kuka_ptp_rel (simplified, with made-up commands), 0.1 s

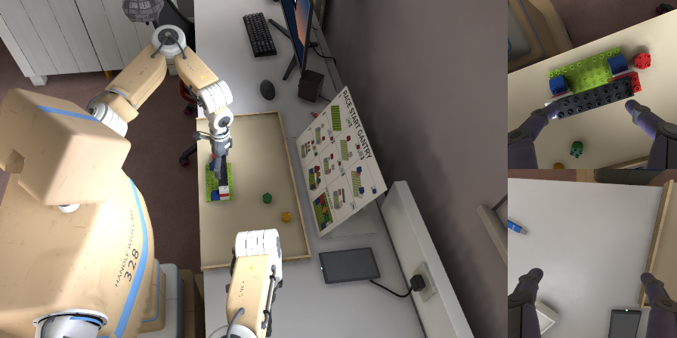R joints 105 12 -99 94 -83 12 82, 390 -123 153, 0 0 -100, 0 100 0, 126, tips 0 -74 146, 0 74 147. L joints 115 55 -121 123 -74 5 47, 318 355 111, -2 1 -100, 31 95 0, 87, tips 0 52 146, 0 -51 146. Torso joints 442. Base. Camera 333 -420 1110, 7 59 -80, 99 -12 -1

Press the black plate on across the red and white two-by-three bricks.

L: PTP_REL {A1 -0.33, A2 0.59, A3 0.42, A4 0.43, A5 0.02, A6 -0.65, A7 4.61}
L: GRIP(86.7)
